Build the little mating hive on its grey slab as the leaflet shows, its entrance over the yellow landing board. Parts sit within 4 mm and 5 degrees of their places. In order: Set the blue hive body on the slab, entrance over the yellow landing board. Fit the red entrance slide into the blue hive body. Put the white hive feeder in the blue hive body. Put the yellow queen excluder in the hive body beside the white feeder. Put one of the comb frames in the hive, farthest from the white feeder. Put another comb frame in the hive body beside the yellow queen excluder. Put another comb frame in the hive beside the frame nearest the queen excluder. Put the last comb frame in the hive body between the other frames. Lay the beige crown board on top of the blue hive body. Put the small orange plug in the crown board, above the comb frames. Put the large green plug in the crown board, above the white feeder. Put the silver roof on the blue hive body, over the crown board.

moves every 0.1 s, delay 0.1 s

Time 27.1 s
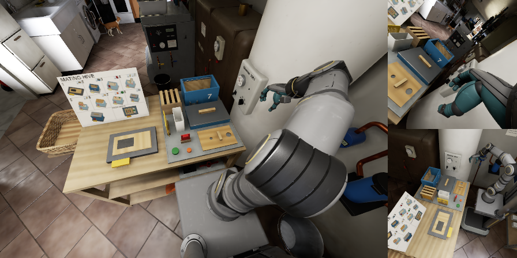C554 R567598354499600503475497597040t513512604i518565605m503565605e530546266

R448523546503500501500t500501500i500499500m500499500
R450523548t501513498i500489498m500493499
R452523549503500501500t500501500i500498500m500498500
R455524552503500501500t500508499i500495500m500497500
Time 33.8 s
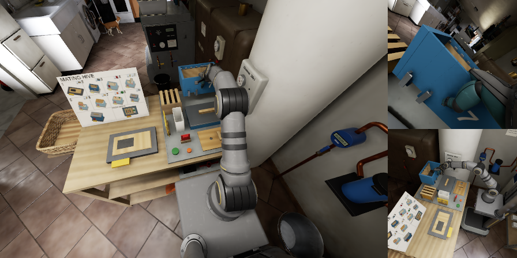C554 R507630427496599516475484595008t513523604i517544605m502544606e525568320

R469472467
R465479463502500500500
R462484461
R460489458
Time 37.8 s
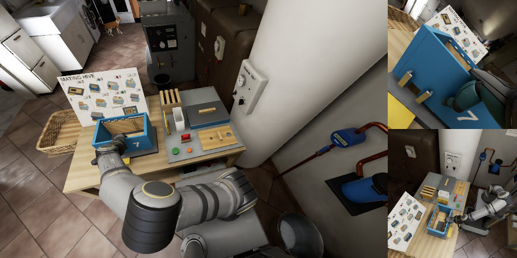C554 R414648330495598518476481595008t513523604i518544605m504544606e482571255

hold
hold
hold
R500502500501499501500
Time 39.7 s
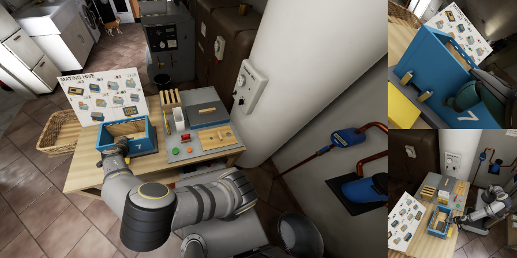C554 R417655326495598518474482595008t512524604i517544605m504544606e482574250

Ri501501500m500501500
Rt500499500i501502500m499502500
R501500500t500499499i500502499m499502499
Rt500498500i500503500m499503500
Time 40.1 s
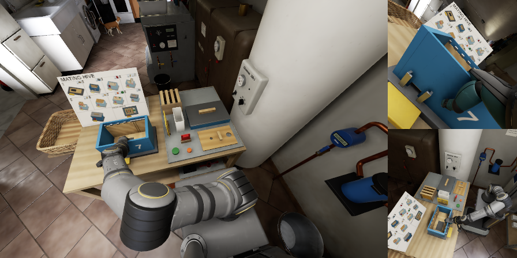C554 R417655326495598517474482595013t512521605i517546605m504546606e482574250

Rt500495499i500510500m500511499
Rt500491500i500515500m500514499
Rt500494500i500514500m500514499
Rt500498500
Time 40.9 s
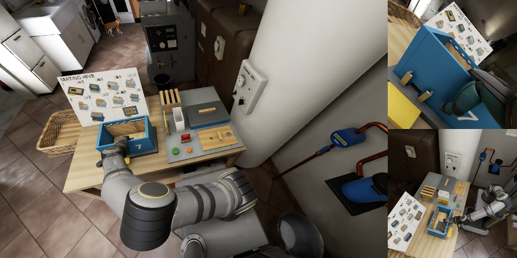C554 R417655326495598517474482595036t512515604i517563605m503563605e482574251

R501477501
R501461501
R500448501
R501439501
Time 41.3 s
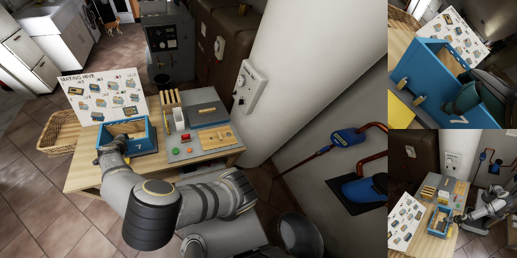C554 R414644330495598517473482595035t512515604i517563605m503563605e484568256

R503440502500498500500
R506447504500495499500
R510459508500490498500
R514472513501485497500
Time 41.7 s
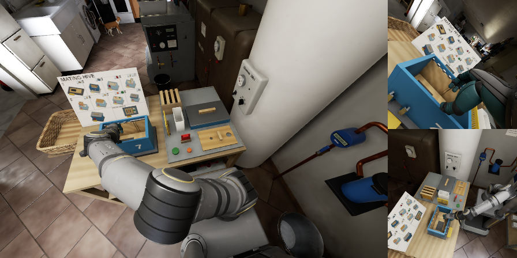C554 R419626327495598517470482594035t512515604i517563605m503563605e494560255

R518483516502480497500
R520493518502477496500
R521499518502476496500
R522504519501476495500
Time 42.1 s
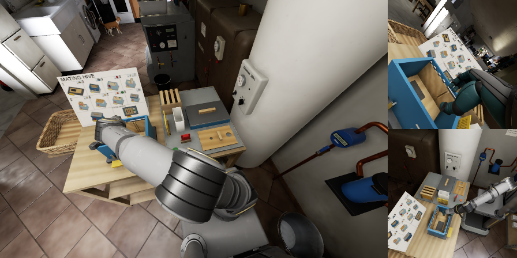C554 R424623332495598518448482583035t512515604i517563605m503563605e503553261

R522506519501476496500
R523506519501476496500
R522506519502476496500
R522505519502476496500
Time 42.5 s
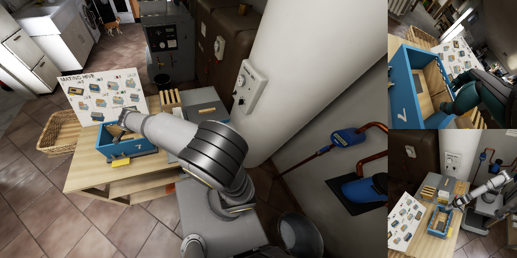C554 R431625338495598518426484566035t512515604i517563605m503563605e511550271

R522505519502476495500
R522504520502476495500
R522505519502475495500
R522505519502475496500
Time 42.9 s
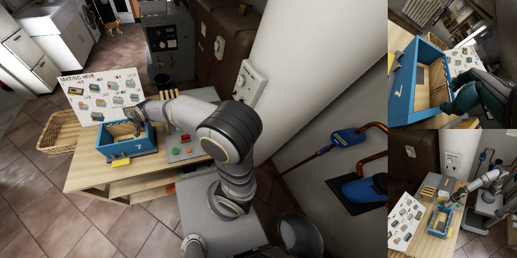C554 R438627344496598519411488543035t512515604i517563605m503563605e518549280

R523506518502475496500
R526506517502475496500
R533508514502475496500
R543510510503475496500
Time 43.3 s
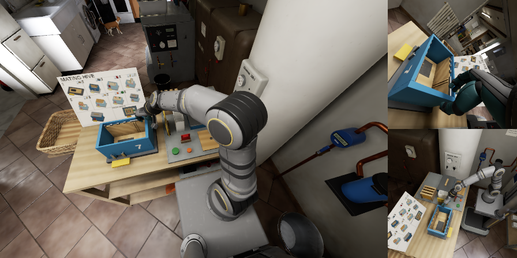C554 R446629349495598520402492516035t512515604i517563605m503563605e522550286

R554513503503476496500
R562515496503479496500
R566516490502482496500
R568517485502485496500
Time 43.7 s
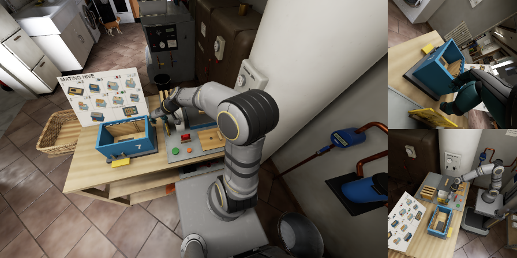C554 R465634349494597522400496491035t512515604i517563605m503563605e527549286

R567519484502487497500
R563520483502489497500
R552521486501491497500
R537519490501494498500
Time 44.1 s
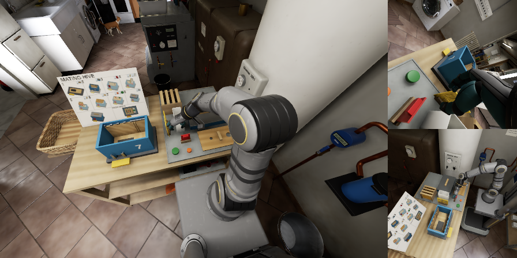C554 R485640344494597523402499478035t512515604i517563605m503563605e531547281

R522515494500496498500
R511509498
hold
hold
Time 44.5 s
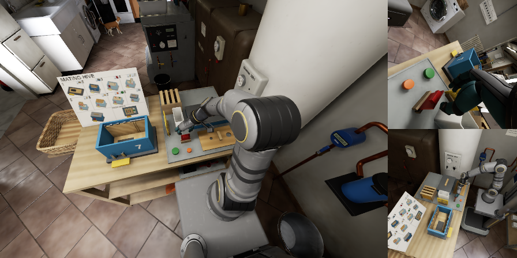C554 R491644342494597523403500475035t512515604i517563605m503563605e532548282

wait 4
R500500500
R500501500
hold
hold
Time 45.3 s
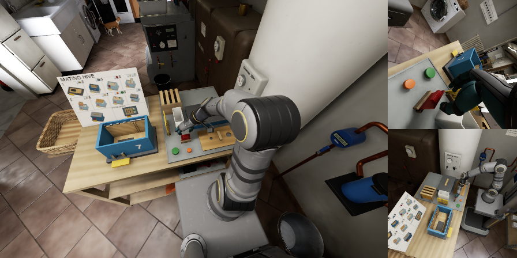C554 R491644342495597523403501475035t512515604i517563605m503563605e532548282

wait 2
Rt500498501i500503501m500497499
Rt500490502i499511502m500486491
Rt500482501i497520500m501475475
Rt501478499i496521498m502478465
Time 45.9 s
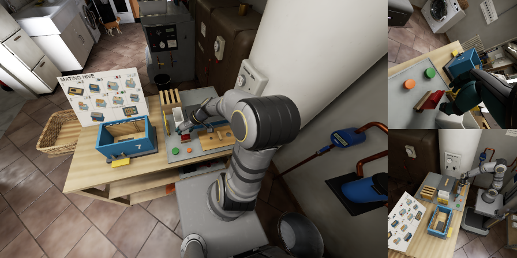C554 R491644342495597523403501475040t512510606i517571607m503554600e532548282

Rt501483497m502488469
Ri498507498m501498482
Rt500496499m500499492
Rm500500497
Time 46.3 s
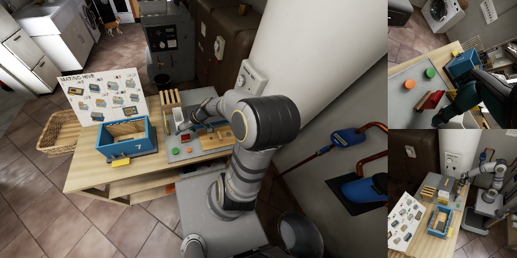C554 R491644342494597523403501475060t513490603i513589604m505537564e532548282

Rt500506501i500498501
Rt500513501i500493501
R500501501t500515501i500489501
R500503500t500512500i500489501
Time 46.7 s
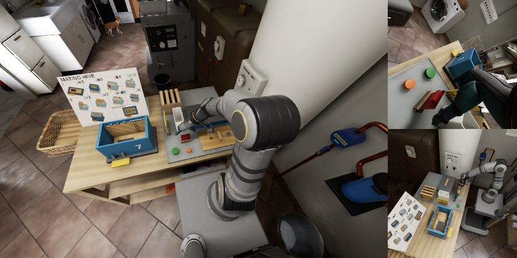C554 R491644342495597523403501475050t513498605i513584605m505537563e532548282

R500506500t500510500i500488500
R501509500i500489500
R501512500501501501500t500512499i500491500m500500499
R501516500t500502500i500499500m500499500
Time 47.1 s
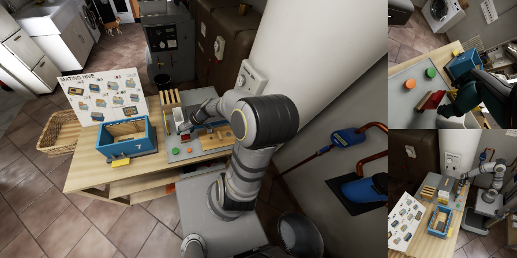C554 R490646342494597523403501475031t513510605i513569605m505537563e532548284

R500519499t500505500i500493500e497504512
R500518500t500497500i499500500m500500501
R500515500
R501509500i500503500
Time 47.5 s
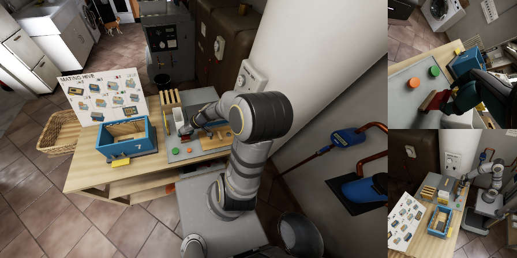C554 R490652342494597524403500475025t513513604i512566605m505536563e531549288

R501505500
Rm500500499
hold
hold
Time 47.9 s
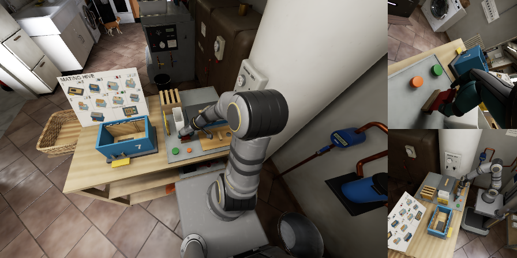C554 R491654342494597524403500475028t513511604i513568605m505537562e531550289

Rt500502500i500498500
Rt500505500i500495500
Ri500495500
Rt500505500i500495500
Ri500494500
Rt500503500i500495500
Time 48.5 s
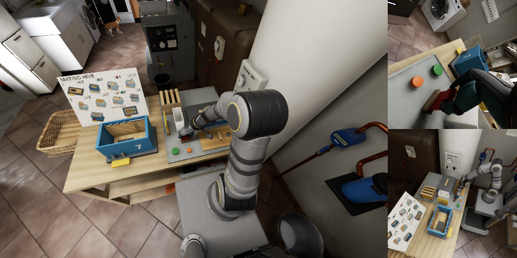C554 R491654342494597524403500475020t513517604i513562605m505537562e531550289

Rt500503500i500494500
Rt499504500i500494500
Rt499502500i500496499
Rt500510498i501489497m500500498
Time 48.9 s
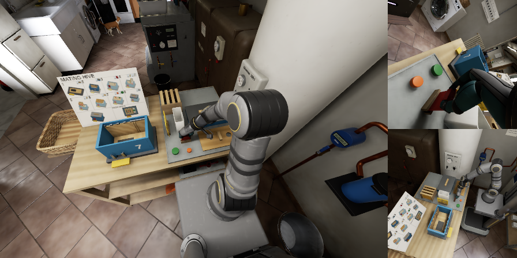C554 R491654342494597524403500475016t513518605i513558606m505536562e531550289

Rt502518495i503483494m500500497
Rt502521494i503481493
R500499501t502521494i503480493m500500497
R500495500
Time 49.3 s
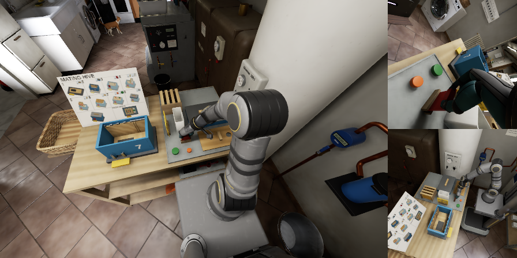C554 R491654342494597524403500476014t513519604i513556605m505537559e531550289

R500489500m500500497
R500478500
R500468500
R497458500m500500498
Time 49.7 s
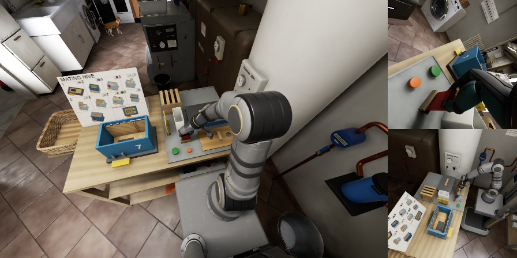C554 R490647342494597524403500476014t513519604i512556605m506537556e531548284

R493454498
R486452496
R479452494m500501498
R470454492
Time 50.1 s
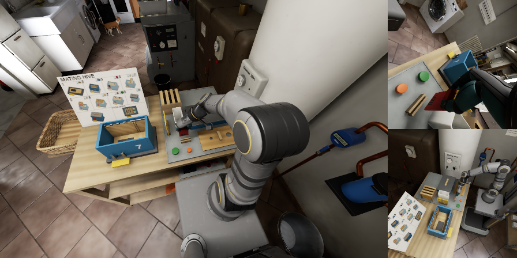C554 R487633341494597524403500476015t513519604i512556605m506537554e531546274

R462457489499500500500
R454462486
R448466485
R442470483499500500500
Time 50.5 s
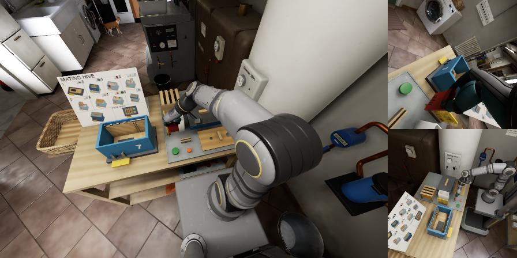C554 R473620336495597524403501476015t513519604i512556605m506538553e530546268

R438473482
R434477480
R432481480499500501500
R430485479498500501500
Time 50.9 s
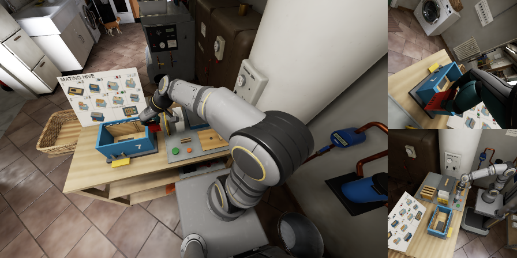C554 R452612330495597523403501476015t513519604i512556605m506538553e528546271

R429489479
R429494479
R429501479499500501500
R432512480499500501500
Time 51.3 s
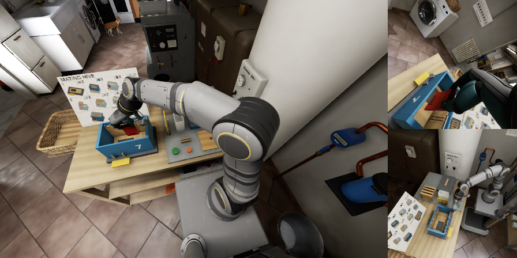C554 R428609323495598521403500475015t513519604i512556605m506538553e521549281

R436524481
R445538484
R456549488
R471554492
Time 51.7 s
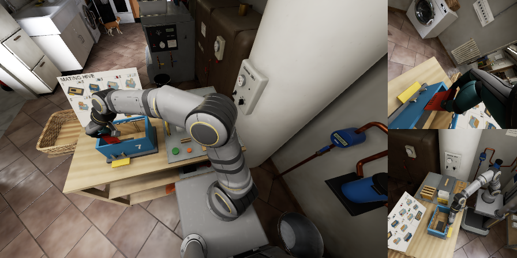C554 R409619316495598520403500476015t513519604i512556605m506538553e508556290

R484552496
R493541498
R498528500
R500515501499500500500
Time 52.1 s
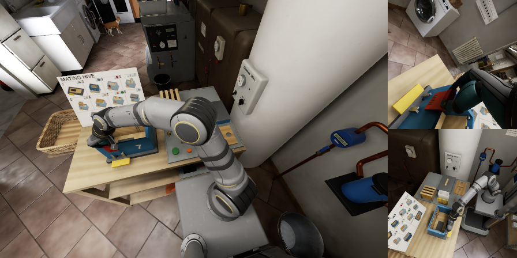C554 R404634315495598520403500476015t513519604i512556605m506538553e502560293

hold
R502502501
hold
hold
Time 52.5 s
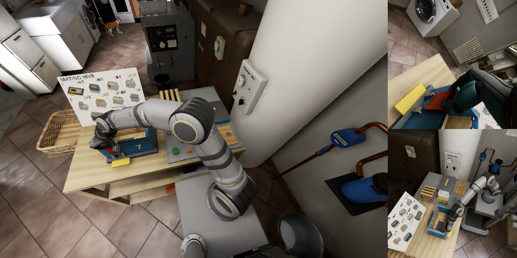C554 R404636315495598519403500476015t513519604i512556605m506538553e501561294

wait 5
R501501502501500500500
R500504503
R500507503
R500508502
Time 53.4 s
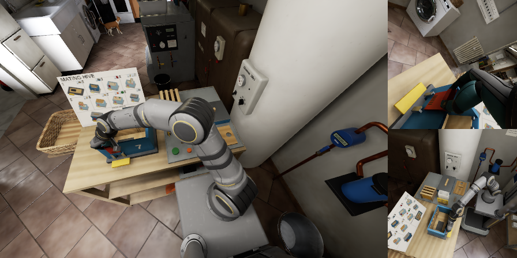C554 R404637316495598520403500476015t513519604i512556605m506538553e501561294

R500508501
R501507501
R501509501
R501511501
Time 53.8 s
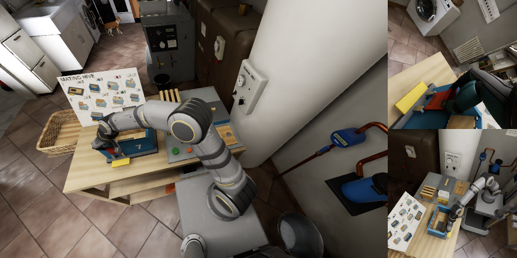C554 R404640316495598520403500476015t513519604i512556605m506538553e500562295

R501516500
R501519500
R501521500
R501520501
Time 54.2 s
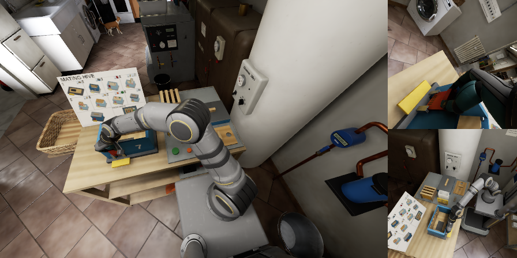C554 R404647316495598520403500476015t513519604i512556605m506538553e499564297

R501516501
R501510500
R501505500
hold
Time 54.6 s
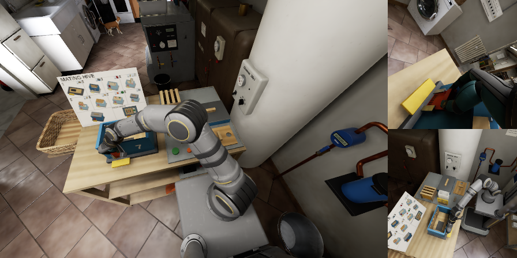C554 R404651316495598520403500476015t513519604i512556605m506538553e498566298

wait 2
Rt501511498i502490498
Rt500499500i500499500
Ri500501500
Rt500498500i500501500
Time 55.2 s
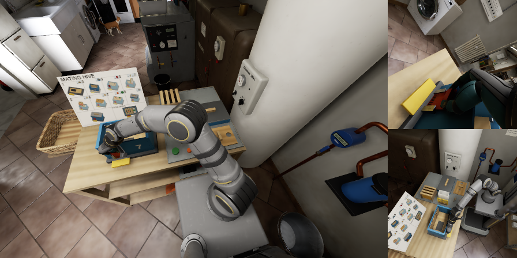C554 R404651316495598520403500476018t513517604i512558605m506538553e497566298

Rt500498500i500502500
Rt500498500i500502500
Rt500496500i500506500m500499503
Rt500498500i500505500m500499506
Rm500499506
